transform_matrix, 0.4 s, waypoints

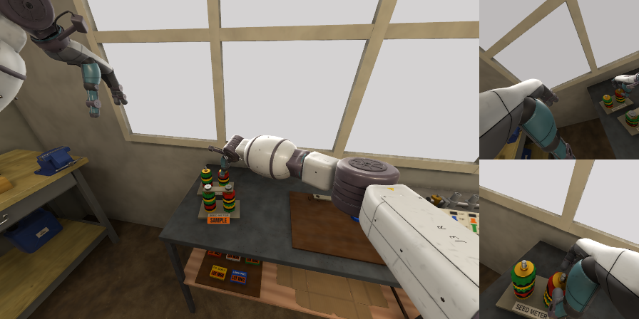R 916 174 128, 0 29 -96, 100 1 1, 28, tips 24 25 133, 25 92 135, 9 54 92. L 669 461 530, 0 0 -100, -99 -17 0, 119, tips 22 14 152, 30 -130 154, 6 -130 154. Base. Camera 172 9 662, 85 9 -52, 10 -99 0
right matrix: -0.008 1.000 0.003 0.916 0.957 0.006 0.289 0.174 0.289 0.005 -0.957 0.128; gripper: 0.028; thumb: 0.024 0.025 0.133; index: 0.025 0.092 0.135; middle: 0.009 0.054 0.092
left matrix: 0.171 -0.985 0.002 0.669 -0.985 -0.171 0.000 0.461 0.000 -0.002 -1.000 0.530; gripper: 0.119; thumb: 0.022 0.014 0.152; index: 0.030 -0.130 0.154; middle: 0.006 -0.130 0.154
base: 0.000 0.000 0.000

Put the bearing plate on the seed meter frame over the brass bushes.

right matrix: -0.003 1.000 0.005 0.912 0.957 0.002 0.289 0.142 0.289 0.006 -0.957 0.175; index: 0.025 0.091 0.135; middle: 0.009 0.054 0.093
